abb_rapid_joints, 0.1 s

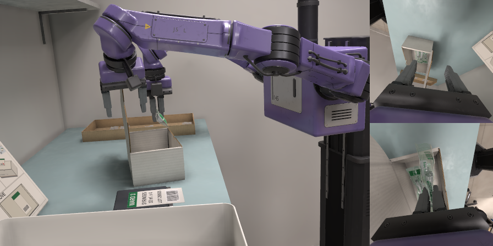R joints 124 12 61 77 -23 -102 -2, 536 -53 160, -1 -10 -100, -100 6 1, 12. L joints 113 24 70 38 0 -116 -36, 647 191 241, -4 -50 -86, 100 -2 -3, 70. Torso joints 692. Base. Camera 706 1081 391, -21 -95 -22, -97 23 -7
T_ROB_R: MoveAbsJ [124.1,12.2,60.5,76.9,-23.1,-102.4,-2.1], vmax, fine, tool0;
T_ROB_R: g_MoveTo 12.0;
T_ROB_L: MoveAbsJ [112.7,23.9,69.6,38.2,-0.4,-115.9,-35.8], vmax, fine, tool0;
T_ROB_L: g_MoveTo 70.1;
Set_torso [691.8];
Set_base [0.0,0.0,0.0];

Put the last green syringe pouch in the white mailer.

T_ROB_R: MoveAbsJ [118.6,8.5,59.7,75.2,-29.2,-95.0,-5.1], vmax, fine, tool0;
T_ROB_R: g_MoveTo 11.1;
T_ROB_L: MoveAbsJ [112.7,23.8,69.6,38.2,-0.3,-115.9,-35.7], vmax, fine, tool0;
